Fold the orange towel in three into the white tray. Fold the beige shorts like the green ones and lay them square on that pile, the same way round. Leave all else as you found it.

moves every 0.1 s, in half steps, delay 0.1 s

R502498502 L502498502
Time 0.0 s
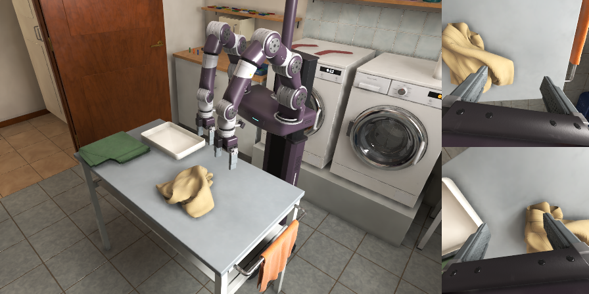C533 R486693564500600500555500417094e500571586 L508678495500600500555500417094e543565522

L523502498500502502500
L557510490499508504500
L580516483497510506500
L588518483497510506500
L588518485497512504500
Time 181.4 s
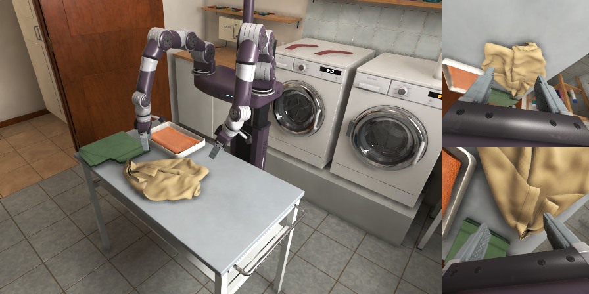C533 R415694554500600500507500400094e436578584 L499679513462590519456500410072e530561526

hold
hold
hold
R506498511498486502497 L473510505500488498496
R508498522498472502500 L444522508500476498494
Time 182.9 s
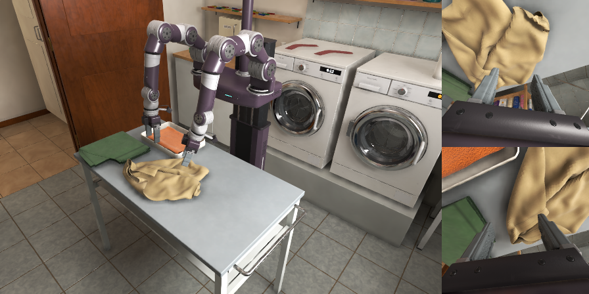C533 R420694567496600493563497423077e437572589 L462695519463593499509502400058e504575536

R512498526497466504500 L433526511500470498500
R512498526498466502497 L432528508500470498496
R512498526496466501500 L432528508498470498500
R512500526495468503500 L435524509498470500500
R512500522498474502500 L450518508498476500500
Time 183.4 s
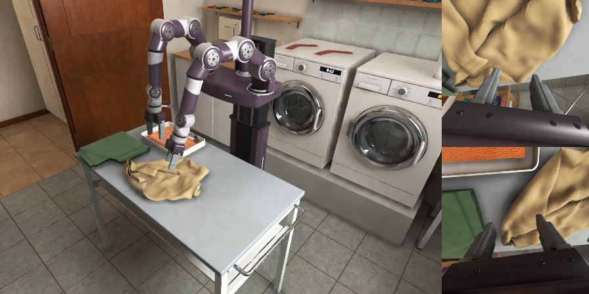C533 R423694573497599488584496445071e439571596 L445702521467594489535502406054e490584543

R509500518500482502500 L467512504500484500500
R506500511500488502500 L475508502500490500500
R508500510500488500497 L475508502500490500497
R507498509500488500500 L476506500498490502500
R508498514500486502500 L473510503498488500500
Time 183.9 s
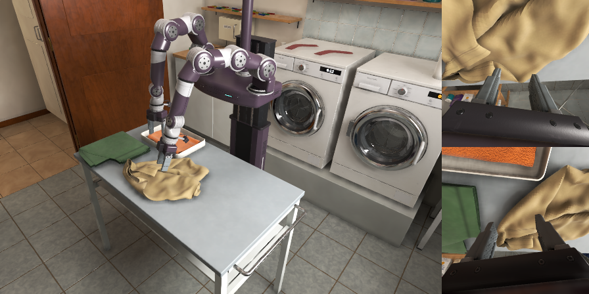C533 R424694577497599487591497459068e442572602 L436706523470594485548502412051e482589546

R511498520498478502500 L456516507500480498500
R512498524498470502495 L444524508503474496497
R512498524497468504500 L432526508503472496500
R514500527497466504497 L425534513505470497500
R512498524495466503500 L429530514500470498500
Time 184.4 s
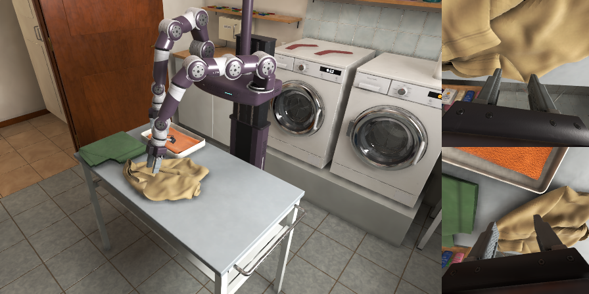C533 R427694582498599484598499481060e445573609 L423712525476595480565500424048e477599551

R512498522498470502500 L444522508498474500500
R510498514 L466512506500484502500
L489502502500494502497
R502498500500500500500
hold
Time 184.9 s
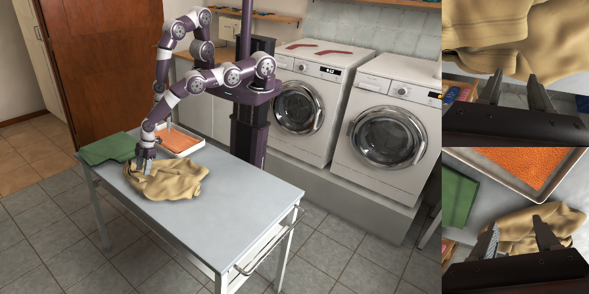C533 R428694586500598483600500498060e449574615 L413716527480595477576500435045e475617557

R502498500
hold
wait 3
R504498499 L504498499
hold
hold
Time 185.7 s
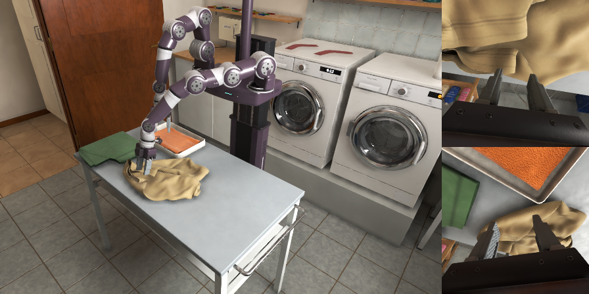C533 R428694585500598483600500498060e449574615 L413716526480595476576500434045e475616557

R504498501
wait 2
L504498499
L507498495498500500500
L512500488494500499500
L518504479490500496500
L521506471489500496500
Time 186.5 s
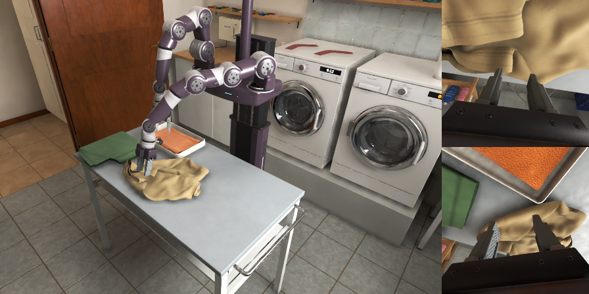C533 R428694585500598483600500498060e449574615 L414716525480595474576498434045e475616557

L527506464485500495500
L528506458480500497500
L528506454478500498500
L525504452478502500500
L516500452477504502500
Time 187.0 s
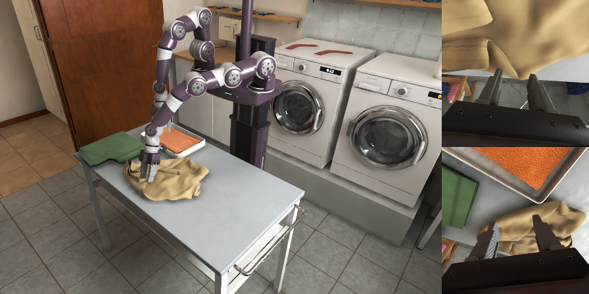C533 R428694585500598483600500498060e449574615 L420718514483590460575485436045e476617555

L505498458479506506500
L489494468479510515500
L471490483484512522500
L453486502493514527500
L437484524503516531500
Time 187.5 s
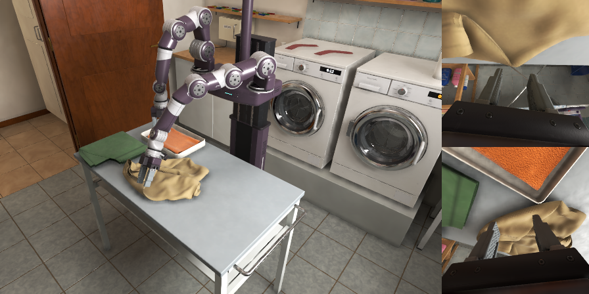C533 R428694585500598483600500498060e449574615 L417717506469580448572484433045e477619553

L431484545513518533500
L434486564523520530500
L447492574529518521500
L464500579533516510500
L480504578532514502500
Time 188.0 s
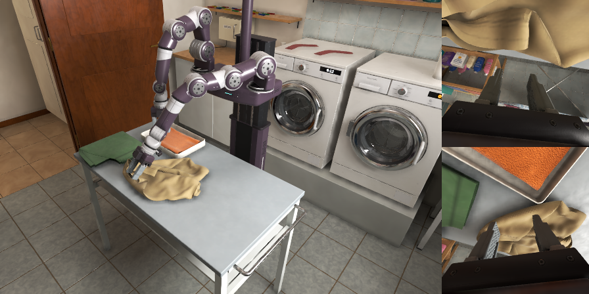C533 R428694585500598483600500498060e449574615 L401715520445577467562511423045e477618555

L498508569530510493500
L517514554523504486500
L528514539518498479500
Re498500500 L536512527512494476500e504504511
L539506509503490472500e508504514
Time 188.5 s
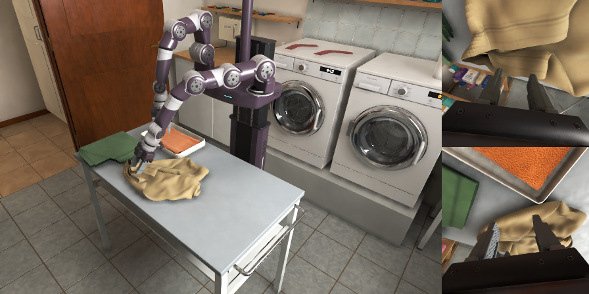C533 R428695585500598482600500498060e450575616 L403718534451587487560523423045e475616556

L541504495496486475500
L537506488493486481500
L531500483491488484500
L523492482490488488500
L519492483489488492500
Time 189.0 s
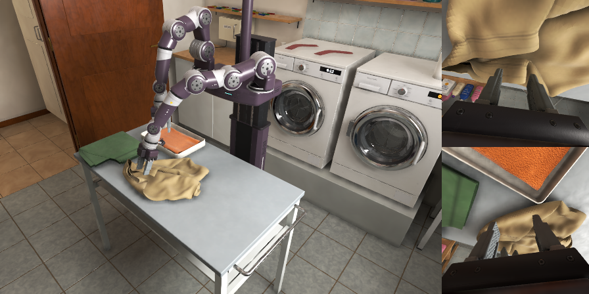C533 R428694585500598483600499498060e449574615 L412719532470593479571507430045e476616559

L515492484491492494500
L512492488492494497500
hold
hold
hold
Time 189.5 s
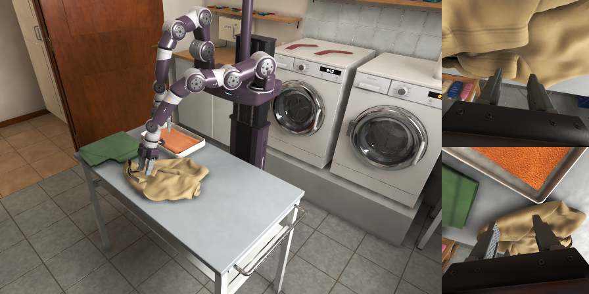C533 R428694585500598483600500498060e449574615 L414718529475593472575500434045e475615560

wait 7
L502498498
L502502498
L500516498
L498526498
L502498500
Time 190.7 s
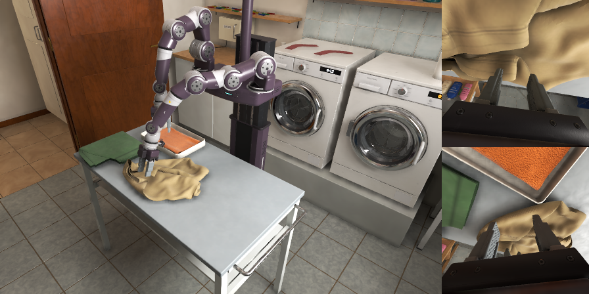C533 R428694585500598483600500498060e449574615 L414721528475593472575500434045e475617560

hold
hold
hold
hold
hold
R502504500 L504504501
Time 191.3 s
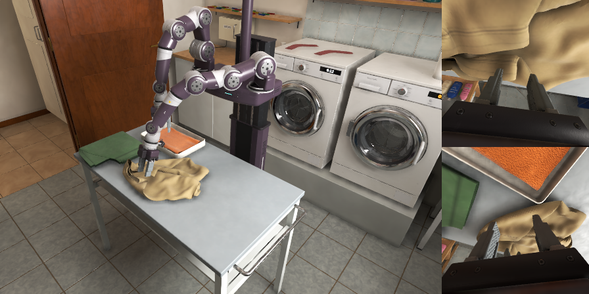C533 R428694585500598483600500498060e449574615 L414720528475593472575500434045e475617560

R502518500e498520498 L504516501e500520500
R504534501e498536498 L504532501e500538500
R504540501e500542500 L502540500e500546500
R502534500e500536500 L502534500e498538498
R502520500e500524500 L502520500e498524500
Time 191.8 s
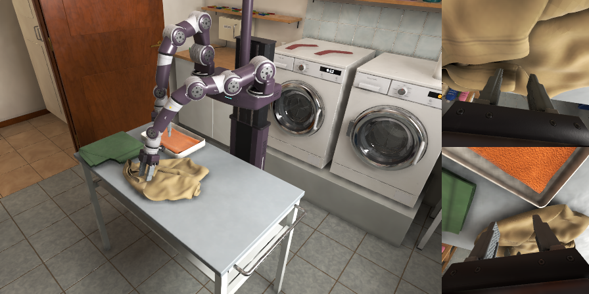C533 R428702585500598483600500498060e449580615 L414727528475593472575500434045e476624560

hold
hold
hold
hold
hold
L504498501500500500460
